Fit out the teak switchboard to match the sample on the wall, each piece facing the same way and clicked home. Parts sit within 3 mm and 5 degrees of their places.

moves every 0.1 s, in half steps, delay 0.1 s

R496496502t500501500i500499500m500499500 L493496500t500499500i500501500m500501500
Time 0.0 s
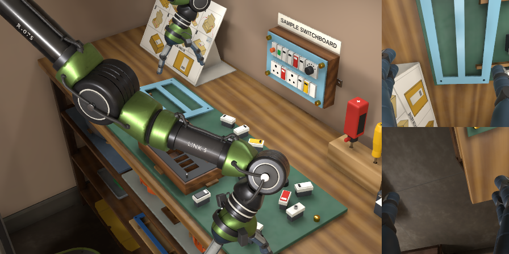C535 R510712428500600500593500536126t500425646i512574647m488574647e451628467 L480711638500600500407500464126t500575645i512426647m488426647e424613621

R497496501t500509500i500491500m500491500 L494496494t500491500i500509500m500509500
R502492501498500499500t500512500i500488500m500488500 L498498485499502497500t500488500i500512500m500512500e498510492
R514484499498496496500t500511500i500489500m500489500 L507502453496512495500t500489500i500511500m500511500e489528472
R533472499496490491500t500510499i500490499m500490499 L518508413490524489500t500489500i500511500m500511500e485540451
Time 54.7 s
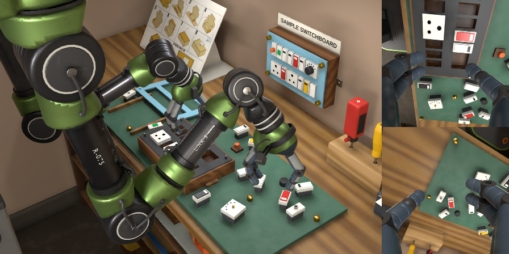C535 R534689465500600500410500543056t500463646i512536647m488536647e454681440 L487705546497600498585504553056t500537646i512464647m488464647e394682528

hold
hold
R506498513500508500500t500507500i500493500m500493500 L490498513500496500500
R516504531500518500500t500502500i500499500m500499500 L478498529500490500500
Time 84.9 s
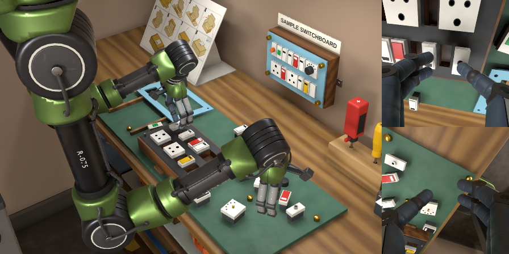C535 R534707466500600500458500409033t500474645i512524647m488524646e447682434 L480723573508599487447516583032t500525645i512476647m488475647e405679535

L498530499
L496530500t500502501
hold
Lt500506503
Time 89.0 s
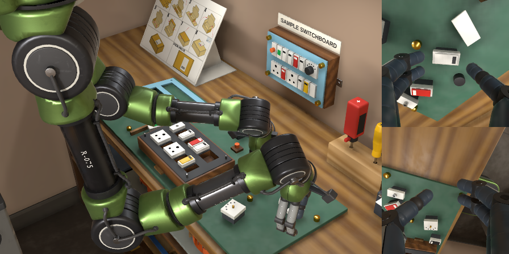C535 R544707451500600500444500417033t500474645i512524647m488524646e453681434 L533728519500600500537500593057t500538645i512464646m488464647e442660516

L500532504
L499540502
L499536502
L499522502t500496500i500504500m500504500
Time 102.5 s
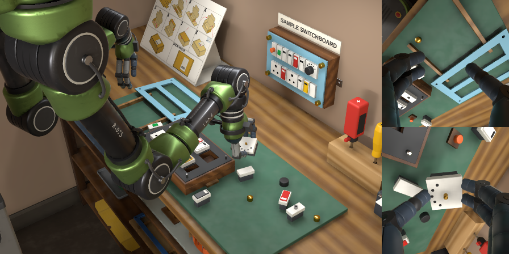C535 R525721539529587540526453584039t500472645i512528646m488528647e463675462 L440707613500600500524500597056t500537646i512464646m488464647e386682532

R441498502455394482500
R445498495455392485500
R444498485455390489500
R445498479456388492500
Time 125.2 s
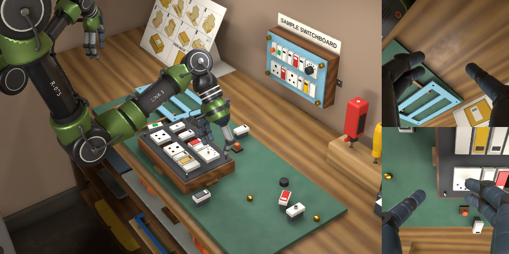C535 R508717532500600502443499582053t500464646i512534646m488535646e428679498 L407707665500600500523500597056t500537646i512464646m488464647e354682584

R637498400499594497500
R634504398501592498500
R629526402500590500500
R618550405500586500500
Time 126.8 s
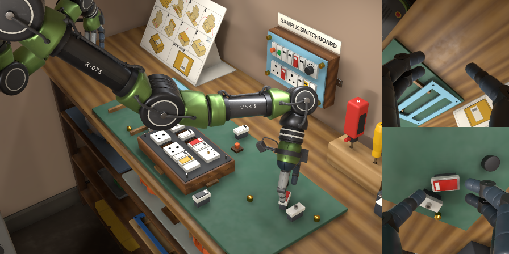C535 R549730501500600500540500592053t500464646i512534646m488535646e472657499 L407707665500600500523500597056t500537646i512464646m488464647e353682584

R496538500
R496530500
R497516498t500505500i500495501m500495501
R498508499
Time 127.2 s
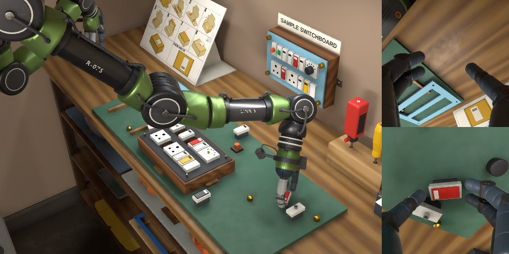C535 R548735501500600501540499592052t500465646i512534646m488534646e474656500 L407707665500600500523500597056t500537646i512464646m488464647e353682584

Rt500505500i500495500m500495500
R497500501t500506500i500494500m500494500
Rt500506500i500494500m500494500
Rt500501500i500499500m500499500
Rt500507498i500495499m500495499
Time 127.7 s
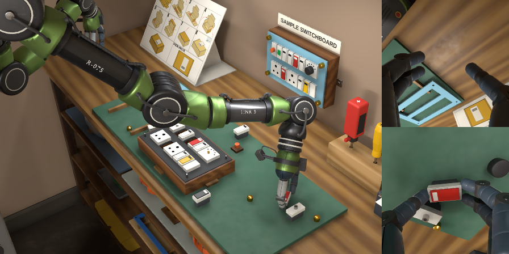C535 R548736501500600501540499592041t500470646i512529647m488529647e474655500 L407707665500600500523500597056t500537646i512464646m488464647e353682584

Rt500515495i500490497m500490497
Rt500520493i500485496m500485496
hold
Ri500484495m500484495
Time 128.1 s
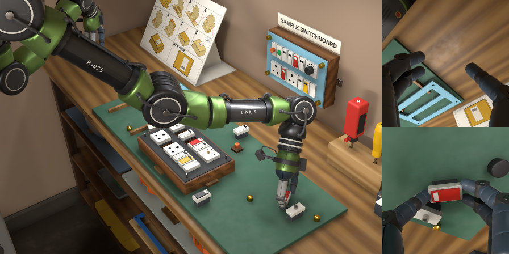C535 R548736501500600501540499592039t500472645i512528647m488529647e474655500 L407707665500600500523500597056t500537646i512464646m488464647e353682584

R496496500
hold
hold
hold
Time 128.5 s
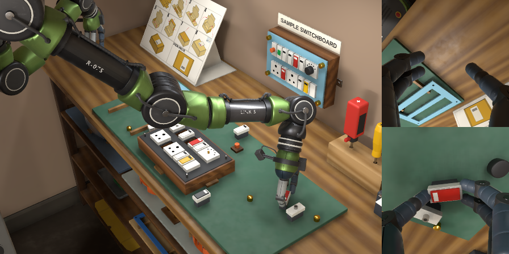C535 R548736501500600501540499592039t500472645i512528647m488528646e474656500 L407707665500600500523500597056t500537646i512464646m488464647e353682584

R497482501
R496462502498498499500
R487428511499488497500
R470404522499472497500
R438408544501442498500
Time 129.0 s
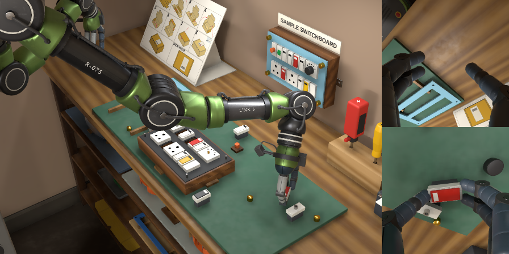C535 R548731502501600500539500592039t500472645i512528647m488528646e471658499 L407707665500600500523500597056t500537646i512464646m488464647e353682584

R407430565500416500500
R382460580497396501500
R371480586497388501500
R370494588497384501500
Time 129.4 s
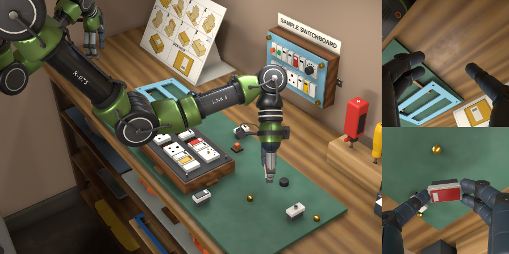C535 R536719511502600501500499600039t500472645i512528646m488528646e453670501 L407707665500600500523500597056t500537646i512464646m488464647e353682584

R370498588497384501500
R371500586499384502500
R373500587499384502500
R373500587499384502500
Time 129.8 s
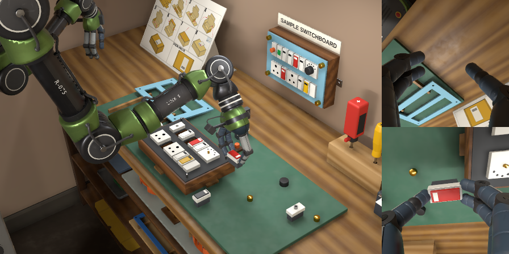C535 R515718526501600500439500579039t500472645i512528646m488528646e430679498 L407707665500600500523500597056t500537646i512464646m488464647e354682584

R375500588500384500500
R375500588502384501500
R375500588502384501500
R375500588502384501500
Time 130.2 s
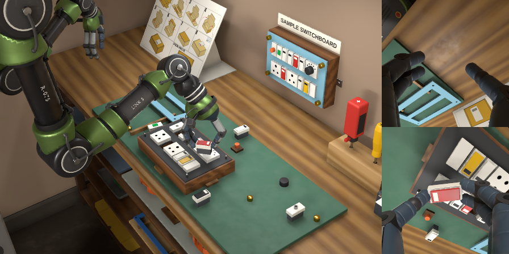C535 R492718542500600499401501516039t500472645i512528646m488528646e411682487 L407707665500600500523500597056t500537646i512464646m488464647e354682584

R379502584502388501500
R399512570502406501500
R424520552503430502500
R454520530503460502500
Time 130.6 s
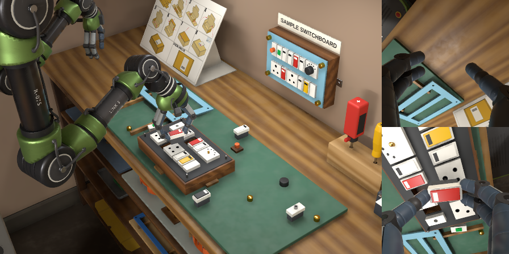C535 R473719555501600498410500457039t500472645i512528646m488528646e406682481 L407707665500600500523500597056t500537646i512464646m488464647e354682584

R477512514503480502500
hold
hold
hold
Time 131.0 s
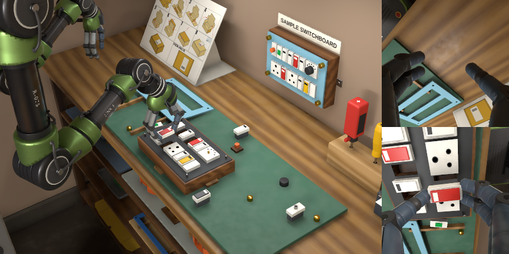C535 R469721558501600500416500446039t500472645i512528646m488528646e405682479 L407707665500600500523500597056t500537646i512464646m488464647e354682584

hold
hold
R499500497
R501502498
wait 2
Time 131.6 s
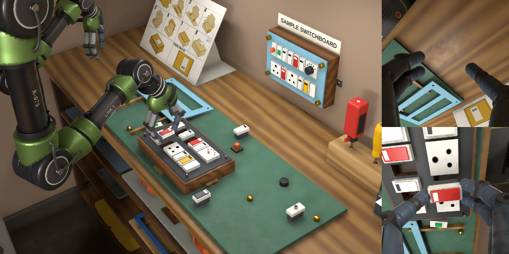C535 R470721558500600500416500446039t500472645i512528646m488528646e405682479 L407707665500600500523500597056t500537646i512464646m488464647e354682584

hold
R499500497499502502500
R498504496496502502500
R498510496495504504500
R499516497
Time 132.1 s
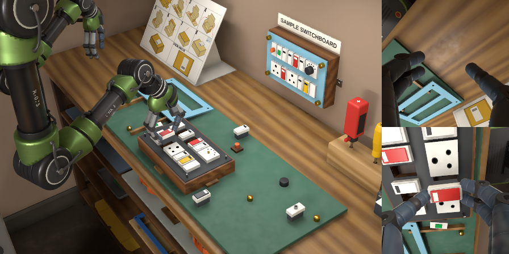C535 R469722558499600499415498447039t500472645i512528646m488528646e406682480 L407707665500600500523500597056t500537646i512464646m488464647e354682584

R498520499
R498522499499500502500
R498518499
hold
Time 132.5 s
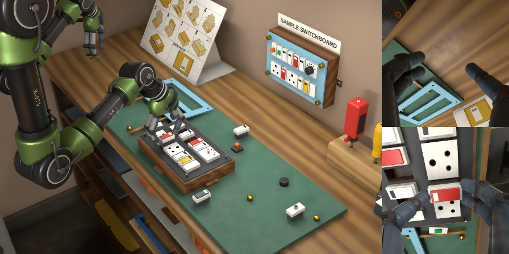C535 R469725558498600498415497447039t500472645i512528646m488528646e406682480 L407707665500600500523500597056t500537646i512464646m488464647e354682584

R499504497
R499502497
hold
hold
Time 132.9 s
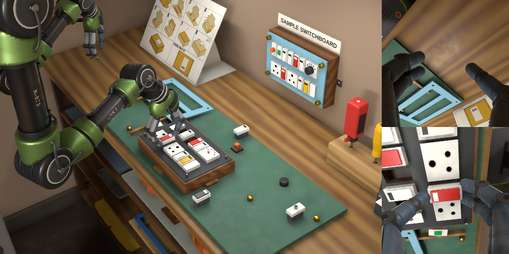C535 R469726558498600497415497447039t500472645i512528646m488528646e406682480 L407707665500600500523500597056t500537646i512464646m488464647e354682584

hold
R498504499t500521494i500482495m500482495
R498510499t500529489i500476492m500476492
R498514499i500475491m500475491
R499516497t500523492i500481494m500481494
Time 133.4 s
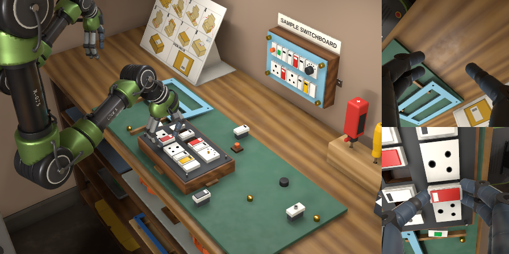C535 R469727558498600498415497447038t500472645i512528646m488528646e406682480 L407707665500600500523500597056t500537646i512464646m488464647e354682584

R499516497t500508499i500493499m500493499
R499512497t500499500i500501500m500501500
Rt500498500i500502500m500502500
R498502499t500497500i500503500m500503500
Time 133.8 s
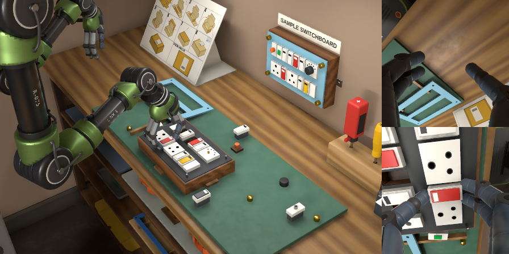C535 R469729558498600498415497447041t500470645i512529647m488529646e406682480 L407707665500600500523500597056t500537646i512464646m488464647e354682584

R498484499t500496500i500504500m500504500
R495466497t500493500i500506500m500506500
R484460488501500498500
R467468478502500497500t500497500
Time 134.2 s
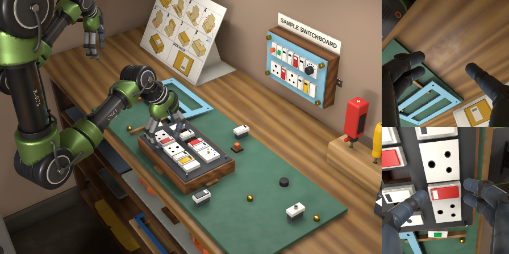C535 R469726558498600498415497447051t500465645i512534646m488534646e406682480 L407707665500600500523500597056t500537646i512464646m488464647e354682584

R456482469504500498500
R452494467504500498500
R465508477
R480522486501500498500
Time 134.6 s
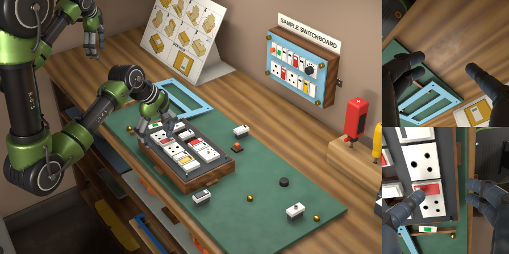C535 R462724553499600499415499447055t500463645i512536646m488536646e401681472 L407707665500600500523500597056t500537646i512464646m488464647e354682584

R493528496
R498530499
R496528495t500500501
hold
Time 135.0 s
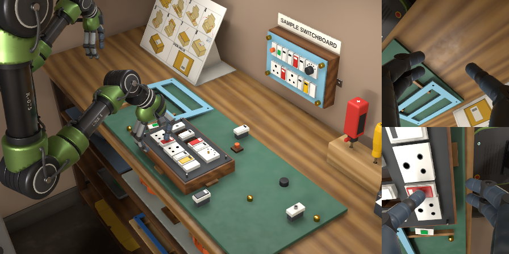C535 R462727553502600501415502447054t500464644i512536646m488536646e400680471 L407707665500600500523500597056t500537646i512464646m488464647e354682584

hold
R498516496t500499502
Rt500499502
hold
R498508496t500497502i500501500
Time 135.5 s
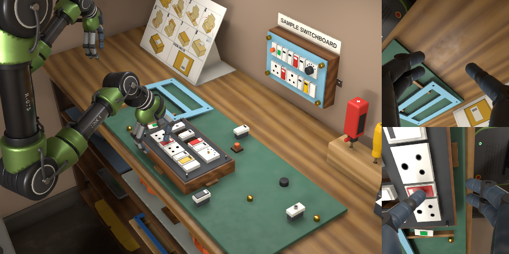C535 R462727553503600501415503447054t500464645i512536646m488536646e400680470 L406707665500600500523500597056t500537646i512464646m488464647e354682584

R498494496
R497486512497502505500
R496486537497506505500t500498501
R494488576499512502500t500500499
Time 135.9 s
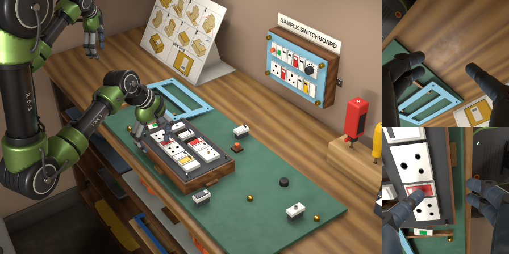C535 R461725555501600500414501448058t500461647i512536646m488536646e402681472 L407707665500600500523500597056t500537646i512464646m488464647e354682584

R490494613499516502500t500501499
R488496640500520500500
R487500653500522500500
R487508634500520500500
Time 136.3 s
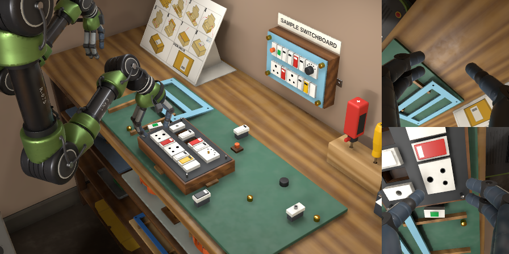C535 R460725572500600499410500456057t500462646i512536646m488536646e409682483 L407707665500600500523500597056t500537646i512464646m488464647e354682584

R490518599
R492522556502508501500
R496516523
hold
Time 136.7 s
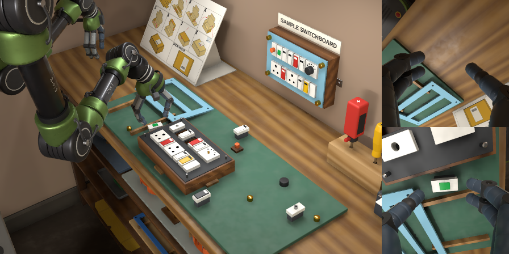C535 R459728588500600499407500463057t500462646i512536646m488536646e415681500 L407707665500600500523500597056t500537646i512464646m488464647e354682584

hold
hold
hold
R501508498
R502516497
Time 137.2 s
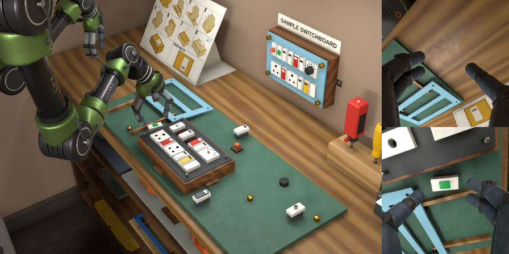C535 R458728589500600500407500463057t500462646i512536646m488536646e415681501 L407707665500600500523500597056t500537646i512464646m488464647e354682584

R502532497501498498500
R502542497
R501536498
R499524497t500504499i500496500m500496500
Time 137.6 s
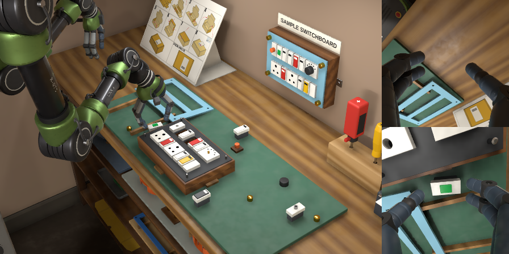C535 R459733589500600500407500463057t500462646i512536646m488536646e415681500 L407707665500600500523500597056t500537646i512464646m488464647e354682584

Rt500505499i500495500m500495500
R499506497t500505500
Rt500505500i500495500m500495500
Rt500505500i500495500m500495500
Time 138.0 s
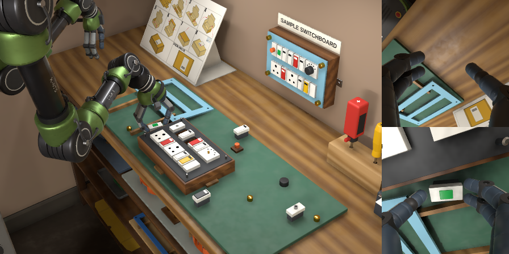C535 R459736589500600500407500462049t500466645i512533646m488532646e415681500 L407707665500600500523500597056t500537646i512464646m488464647e354682584

Rt500505500i500495500m500495500
Rt500502500i500495500m500495500
Rt500504499i500497499m500497499
Rt500511497i500492498m500492498
R499490497t500518495i500488497m500488497
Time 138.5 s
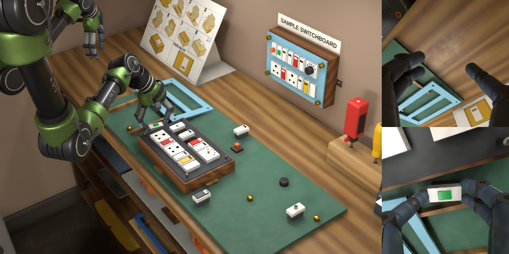C535 R459736589500600500407500462041t500470645i512528646m488528646e415681500 L407707665500600500523500597056t500537646i512464646m488464647e354682584

R499474497t500519494i500487496m500487496
R507446492500498500500i500485496m500485496
R519414484500494500500
R546404462500488500500
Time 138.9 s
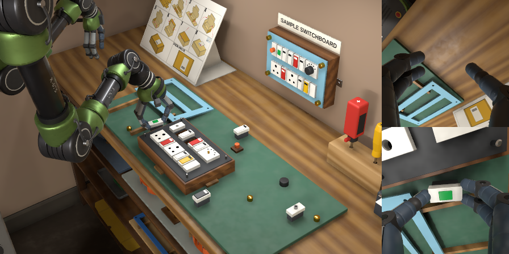C535 R460731588501600500407501462039t500472645i512528646m488528646e415681500 L407707665500600500523500597056t500537646i512464646m488464647e354682584

R578418437500480500500
R599452422500474500500
R601486421500474500500
R580506436500478500500
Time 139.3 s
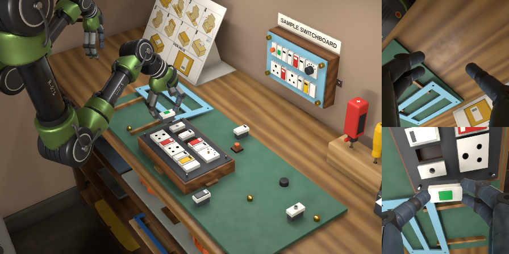C535 R472719579500600500412500452039t500472645i512528646m488528646e415681497 L407707665500600500523500597056t500537646i512464646m488464647e354682584

R550512460
R521510480
hold
R499502497
